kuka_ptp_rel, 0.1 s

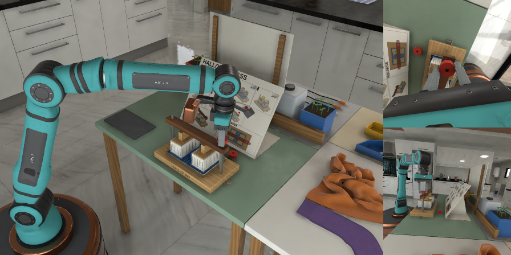R joints 26 15 78 0 86 -167, 739 -334 188, 0 0 -100, -63 -77 0, 37. Camera 242 -1135 913, 35 73 -59, 90 -43 0

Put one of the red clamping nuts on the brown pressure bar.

GRIP(26.9)
